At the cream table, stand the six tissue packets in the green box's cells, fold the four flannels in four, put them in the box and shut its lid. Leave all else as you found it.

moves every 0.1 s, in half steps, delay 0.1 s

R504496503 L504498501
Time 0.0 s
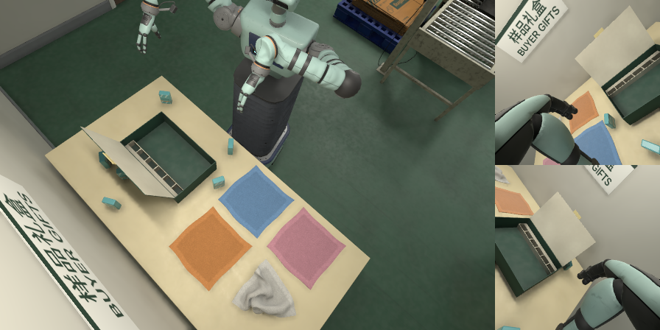C566 R414717471500600500450500414081t513490603i518589604m503590605e440678564 L510713406500600500550500586081t513510603i518411604m503410605e593684406

B504499494
B515496479
R498500498 L498498500 B527493462
B536490449
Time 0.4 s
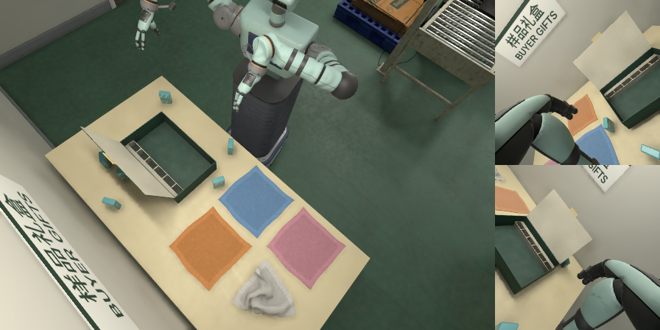C566 R409716476500600500444499417081t513490603i518589604m503590605e438678566 L501712405499600500556501583081t513510603i518411604m503410605e582684399

B539489444
B537490448
B528493461
B515496479
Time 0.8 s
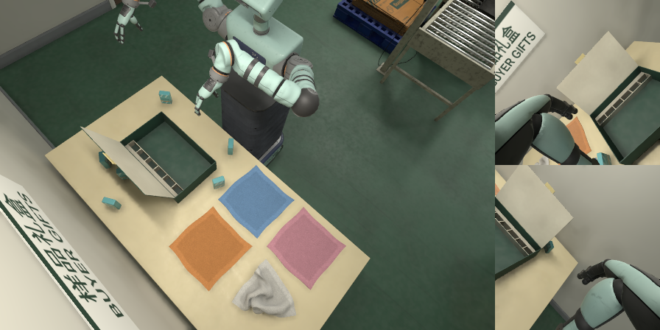C566 R390718483501600501433501426081t513490603i518589604m503590605e436678570 L471714400501600501567499575081t513510603i518411604m503410605e558684387

hold
hold
hold
hold
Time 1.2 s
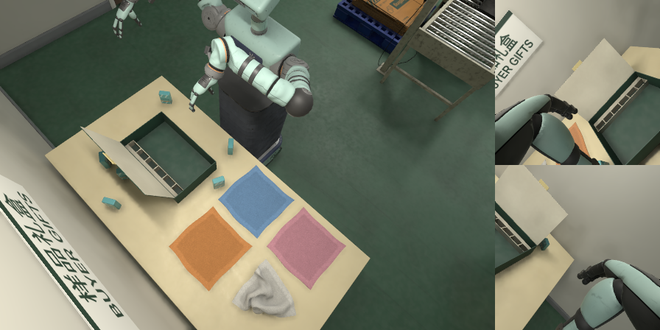C566 R391716488500600500432499427081t513490603i518589604m503590605e436678572 L471712403500600500568501573081t513510603i518411604m503410605e551683384

hold
hold
hold
hold
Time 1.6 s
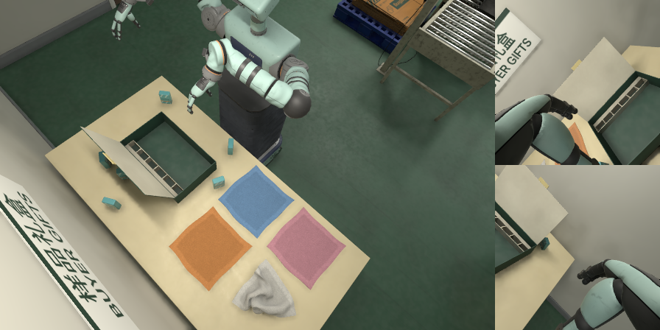C566 R389718486501600500432501427081t513490603i518589604m503590605e435678571 L469713401500600500568499573081t513510603i518411604m503410605e550684384

hold
hold
L500500498
L498508498502504498500
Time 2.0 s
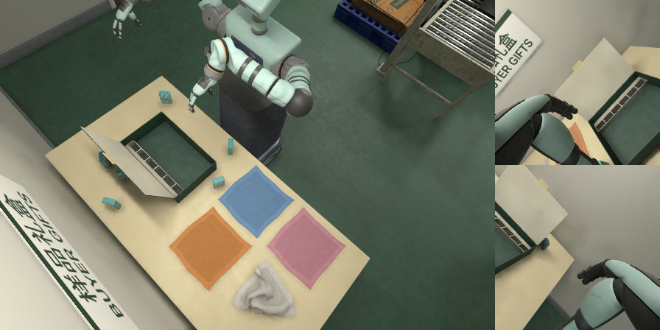C566 R390717487500600500432500427081t513490603i518589604m503590605e435678572 L470713402500600500568500573081t513510603i518411604m503410605e550684384

L500520500505510497500
L502534500507516495500
L504546501511522494500e499554473
L506558501513526494500e502568470
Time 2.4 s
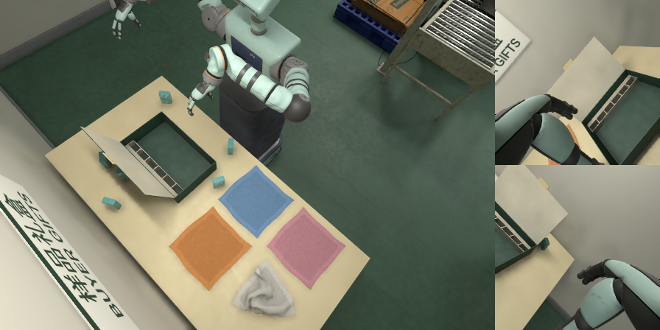C566 R390717487500600500432500427081t513490603i518589604m503590605e435678572 L469719402504600504575495566081t513510603i518411604m503410605e550687382

L506568499517530497500e510578469
Re498500498 L508574500518534499500e516588470
L512578500518536501500e523596474
L518582499517536505500e532604480
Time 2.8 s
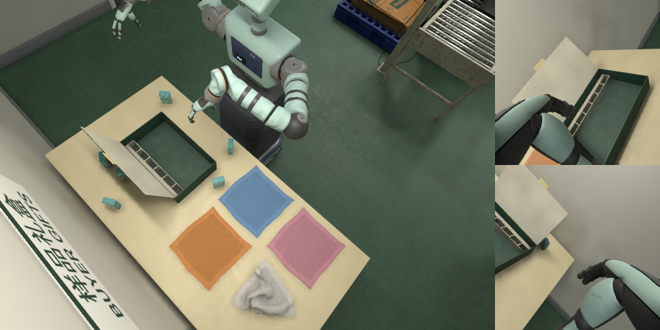C566 R390717486500600500432500427081t513490603i518589604m503590605e435678571 L470735402508599515588486545081t513510603i518411604m503410605e552704375

L525580499516534511500e543606488
L529580495513532515500e554606496
L534578494511530516500e560604505
L538574491507526518500e568598515
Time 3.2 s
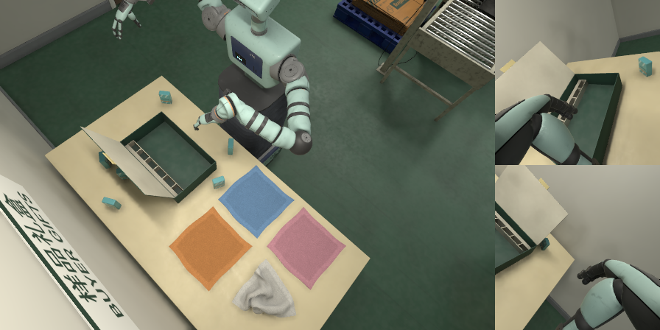C566 R390717486500600500432500427081t513490603i518589604m503590605e435679572 L476756402504597525598492517081t513510603i518411604m503410605e565733372

L543570490502522521500e573588524
L545566488498518520500e576576531
L547560489496512520500e572568538
L547552489492510519500e572556540
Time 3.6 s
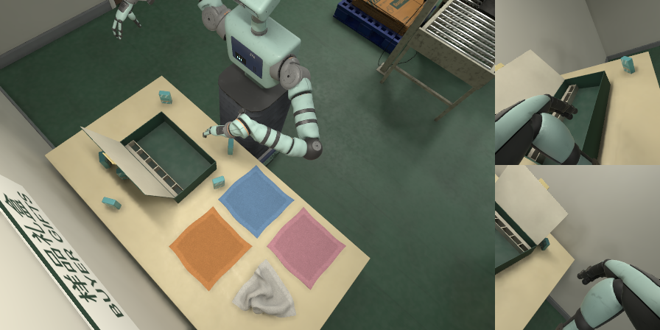C566 R390717486500600500432500427081t513490603i518589604m503590605e435678572 L485770399492596525600508503081t513510603i518411604m503410605e582750379

L545546488489508514500e564542539
L543538490490506512500e556530537
L538530491490504510500e549522534
L532524494491502506500
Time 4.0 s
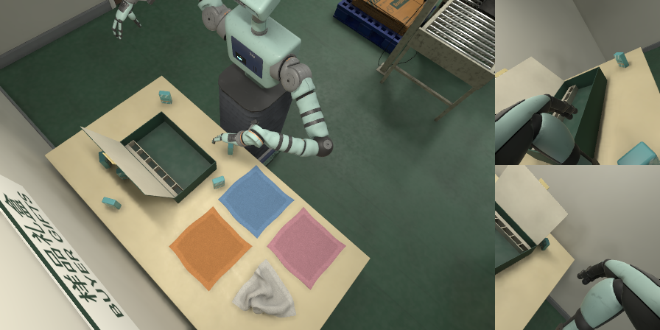C566 R390717486500600500432500427081t513490603i518589604m503590605e435678571 L493779396483597519598518498081t513510603i518411604m503410605e593756385

L523516496493502505500
L515508497
L506502499498500500500
hold
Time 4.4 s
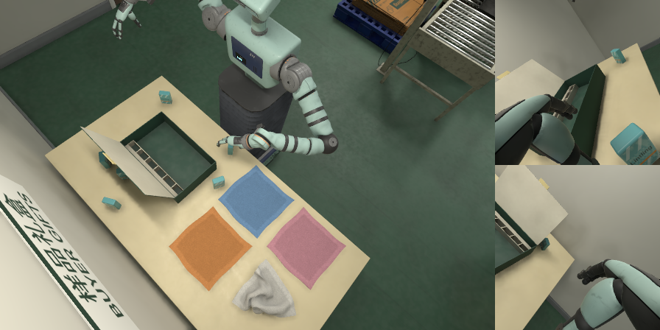C566 R390717486500600500432500427081t513490603i518589604m503590605e435679571 L497782394480597515598521496081t513510603i518411604m503410605e600758390

hold
hold
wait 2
L504494503
hold
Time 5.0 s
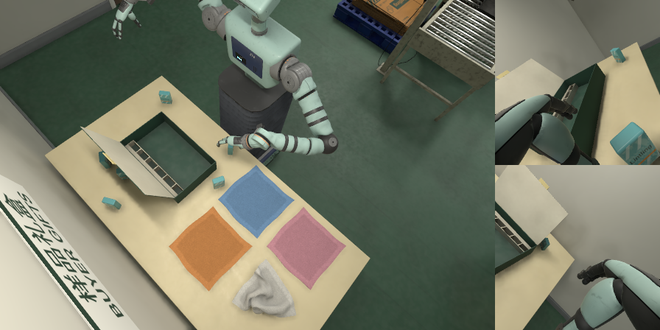C566 R390717486500600500432500427081t513490603i518589604m503590605e435679571 L497782395480597515598520496081t513510603i518411604m503410605e600758390

hold
L501502506t500499500i500501500m500501500
L502508511t500496501i500502501
L503512517t500487503i500508502m500505500
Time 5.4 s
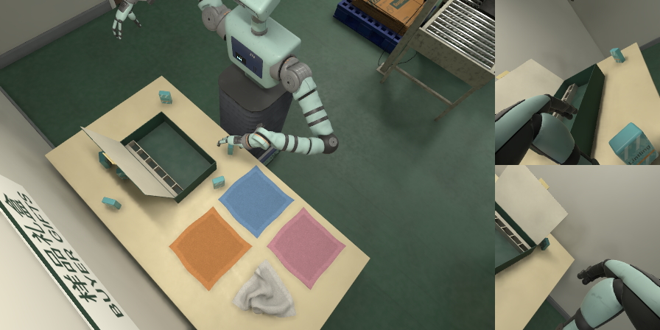C566 R390717486500600500432500427081t513490603i518589604m503590605e435679571 L497782395480597515598520496081t513510603i518412604m503411605e600758390

L502516521t500493501i500507501
L504518523t500495500m500509500
L504520523t500496499i500505499
L504520523t500493499i500508499m500511500
